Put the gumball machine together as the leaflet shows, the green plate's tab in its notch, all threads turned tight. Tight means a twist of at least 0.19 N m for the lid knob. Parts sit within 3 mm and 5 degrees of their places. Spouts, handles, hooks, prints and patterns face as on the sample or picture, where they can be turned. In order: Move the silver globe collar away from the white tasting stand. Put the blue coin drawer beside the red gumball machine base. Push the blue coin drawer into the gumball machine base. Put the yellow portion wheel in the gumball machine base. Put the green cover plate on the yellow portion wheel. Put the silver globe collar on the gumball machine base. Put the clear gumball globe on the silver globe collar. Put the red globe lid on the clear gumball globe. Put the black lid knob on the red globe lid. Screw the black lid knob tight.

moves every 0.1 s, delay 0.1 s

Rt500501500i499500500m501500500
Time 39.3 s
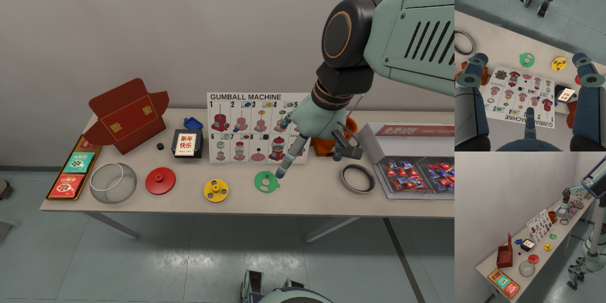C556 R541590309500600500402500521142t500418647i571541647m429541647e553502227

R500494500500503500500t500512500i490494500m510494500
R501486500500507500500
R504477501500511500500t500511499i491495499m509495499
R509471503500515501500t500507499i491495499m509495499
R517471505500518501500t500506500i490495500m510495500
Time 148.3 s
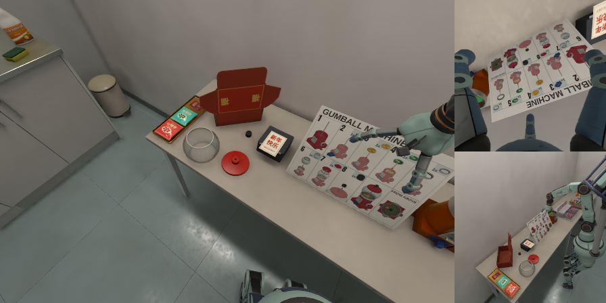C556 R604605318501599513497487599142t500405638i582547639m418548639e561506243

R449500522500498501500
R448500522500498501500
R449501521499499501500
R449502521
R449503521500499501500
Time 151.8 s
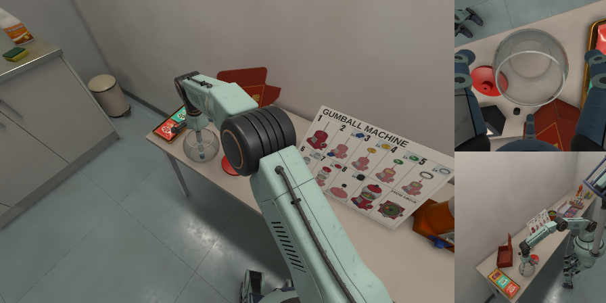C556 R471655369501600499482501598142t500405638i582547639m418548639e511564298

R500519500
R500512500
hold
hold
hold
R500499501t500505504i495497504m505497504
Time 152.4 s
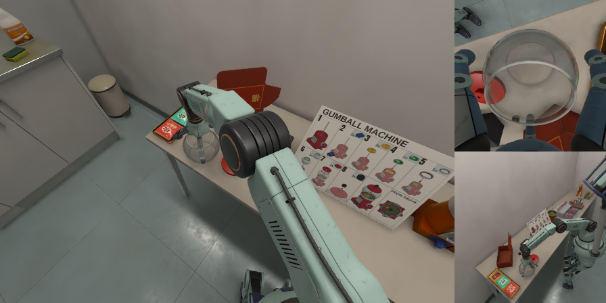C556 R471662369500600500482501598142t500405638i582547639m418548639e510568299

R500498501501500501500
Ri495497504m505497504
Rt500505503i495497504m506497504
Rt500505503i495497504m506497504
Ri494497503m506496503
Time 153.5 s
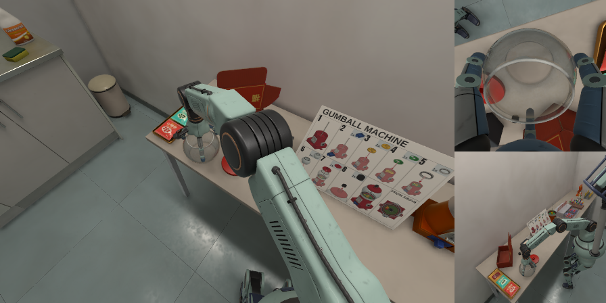C556 R471662369500600500482500598142t500417646i571541646m427542646e511567299

Rt500519505i470482505m530483506
Rt500527506i461477504m538479505
hold
Ri462479504m538480505
R500499500
R500489500m538481505
R501477500
R505468498
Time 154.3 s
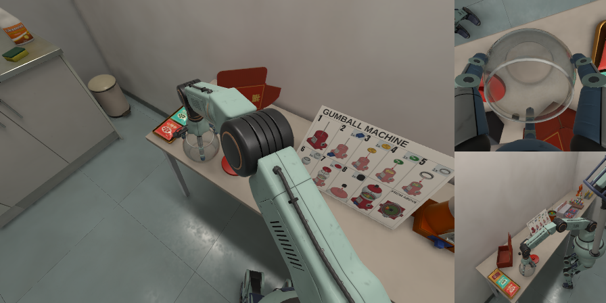C556 R471659369500600500482500598142t500419647i569539647m430540646e511566298

R510464496
R516463494
R523464492
R532469489
R538474486
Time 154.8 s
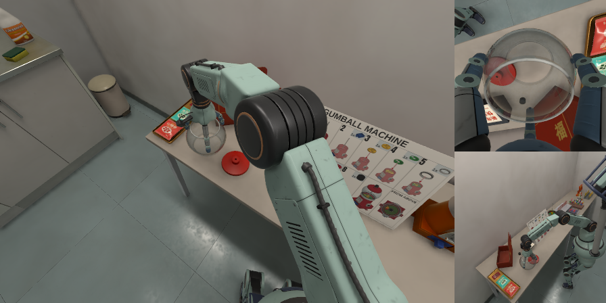C556 R480641366499600501482499598142t500419647i569539647m430540646e517551294

R544477484
R546478483
R547479482
R548480482
R548481482
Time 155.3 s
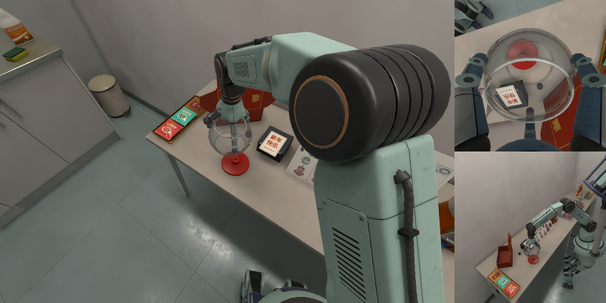C556 R504629357499600501482499598142t500419647i569539647m430540646e531531284

R548482482t501526505i462478504m539482505
R548482483
R549482483
R548482482
R549482481
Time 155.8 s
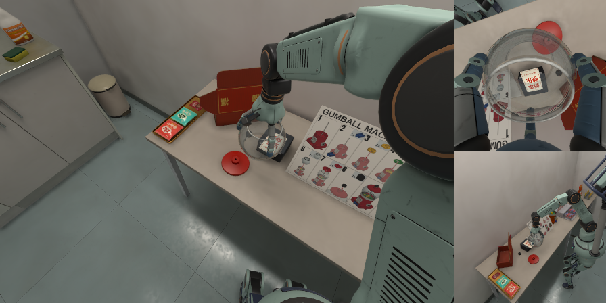C556 R531620347499600501482499598142t500419647i569538646m431540646e544519272

R549483482499500499500t501526505i462479504
R549483482
R549483482
R549483482
R549483482t501526505
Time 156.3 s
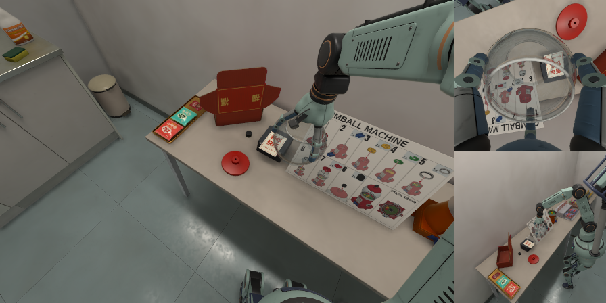C556 R557611337499600501482499598142t500419647i569539646m431541646e553511259

R549483482t501526505
R549484481t501525505
R549484481t501525505
R549484482t502525505i462480504
R549485482t502526505
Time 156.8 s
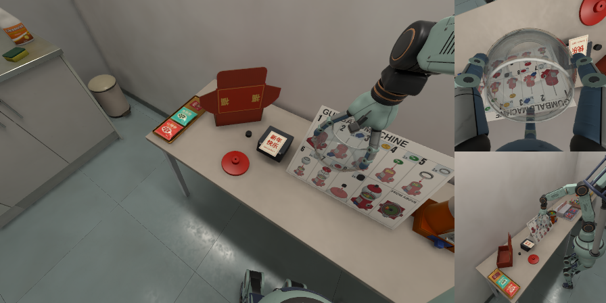C556 R584603327499600501482499598142t500419647i569539646m431541646e559508250

R549485482t502526505
R549484482t502525505
R549485482499501499500t502525505
R549486482t502525505
R550486482t502525505
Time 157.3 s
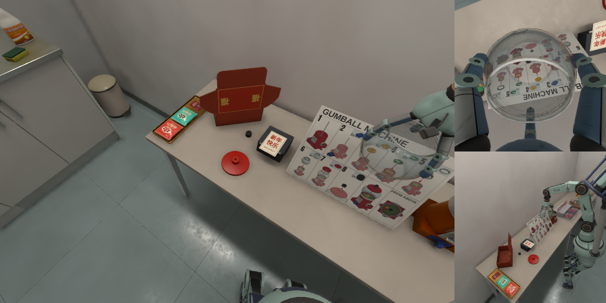C556 R611595317499600500483500598142t500419647i569539646m431541646e564507248

R550486482t502525505
R550486481t502525505
R549487482t502525505
R549488482t502525505
R550489481t502525505
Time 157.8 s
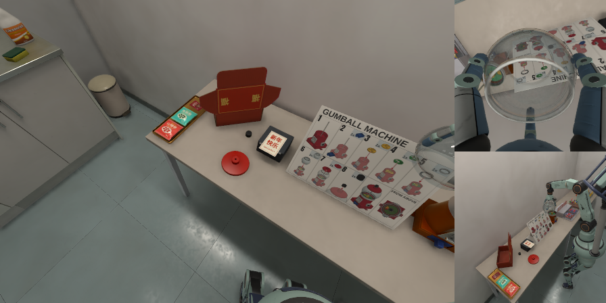C556 R638588307499600500483500598142t500419647i569539646m431541646e573510249

R550489481t502525505
R550490482t502525505
R550493482t502525505
R550496482t502525505m538481505
R546501484t502525505
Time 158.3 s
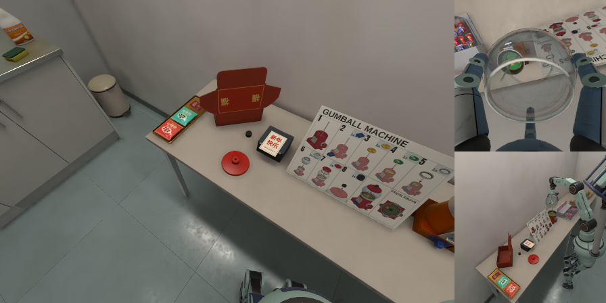C556 R666583297499600500483499598142t500419647i569539646m431541646e590517252

R541508486t502525505
R534521489t503525505
R528533492t503525505
R521542494t503525505i461480504
R515548496t503525505
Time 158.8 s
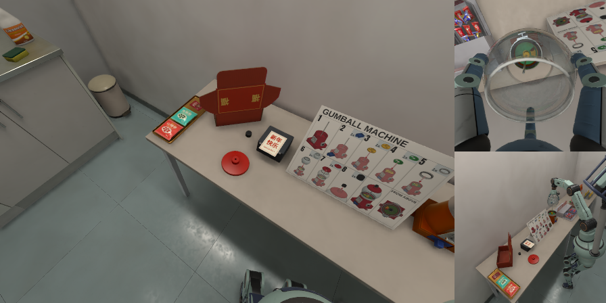C556 R685594290499600500483500598142t500419647i569539646m431541646e606529253

R509551498t503525505
R504548499t503525505
R501536500t503525505
R499522500t503525505
R499511500t503525505
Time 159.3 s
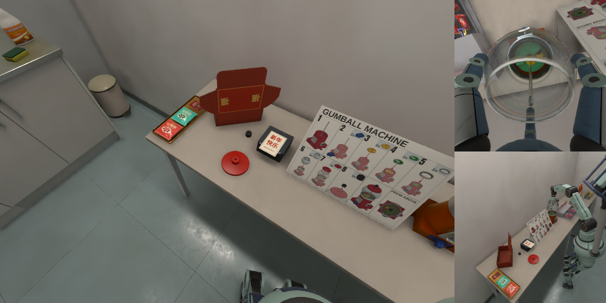C556 R689619289499600500483500598142t500419647i569539646m431540646e612535255

R500503500t503524505m537482505
R500500500t503524505
Rt503524505
Rt503524505
Rt503524505
Rt503524505
Rt503524505
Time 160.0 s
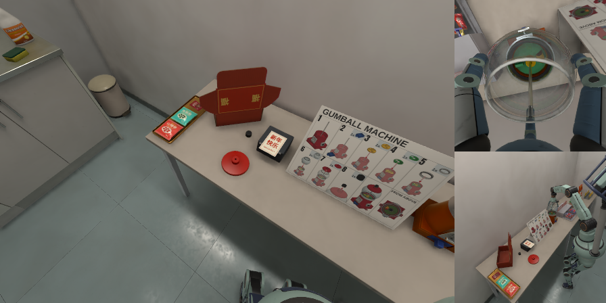C556 R689621289500600500483500599142t500419647i569539646m431541646e612536255

Rt503524505
R499501500t503524505
R499503500t503524505
R499504500t503524505
R499505500t503524505
R499505500501500500500t503524505
R499504500t503524505
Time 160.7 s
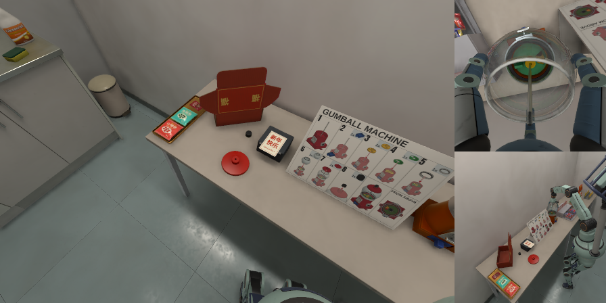C556 R689623289500600500483500599142t500419647i569539646m431541646e613536255

R500504500t503524505
R500504500t503524505
R500505500t503524505
R499505500t504524505
R500499500t504524505i461480504
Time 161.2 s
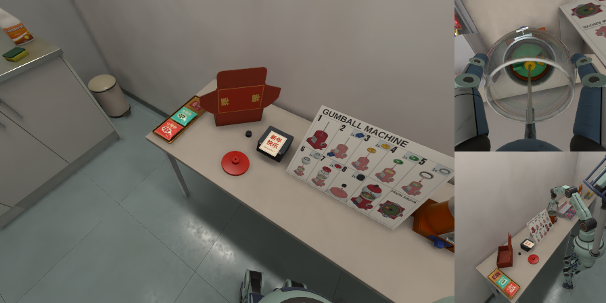C556 R689626289500600501483499599142t500419647i569539646m431541646e613537255

R500498500t504524505
Rt504524505
Rt504524505m536482505
Rt504524505
Rt504524505
R500500500t502520505i467483505m531485506
Rt502508503i486493504m513494504
Rt500499500i501500500m499500500
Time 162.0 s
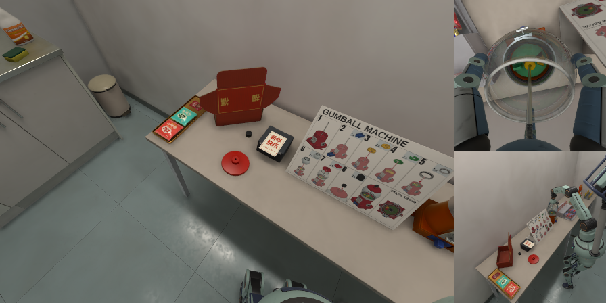C556 R689626289500600501483499599142t500419647i569539646m430540646e613537256

Rt500497499i503501500m498501500
Rt500496498i504502499m496502499
Rt500491494i508505495m492505495
Rt500494496i506504496m494504496
Rm496502497
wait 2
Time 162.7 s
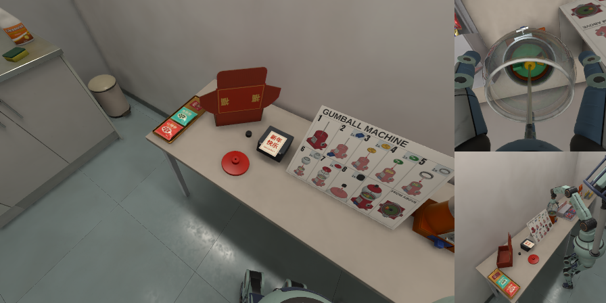C556 R689626289500600501483499599142t500410642i578544642m422545642e613537256

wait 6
R500487500t500510505i491496505m508495505
R500472499t500513505i489494505m511494505
R499459499
R499452500t500506501i491495501m509495501
R497456501i489494500m511494500
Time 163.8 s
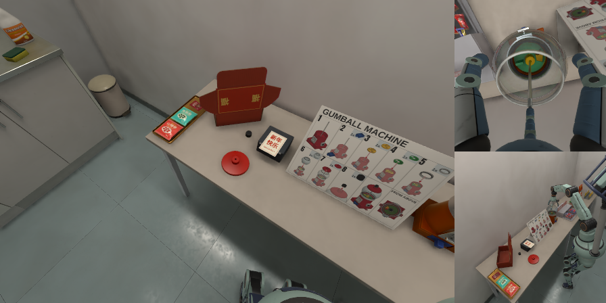C556 R689615289500600501483499599142t500421646i569540647m431540646e611534254

R494463502t500502500i490495500m510494500
R486468505t500505500i490494500m510494500
R478471509t500510500i490494500m510494500
R469480512t500510500i490494500m510494500
R463491513t500510500i490494500m510494500
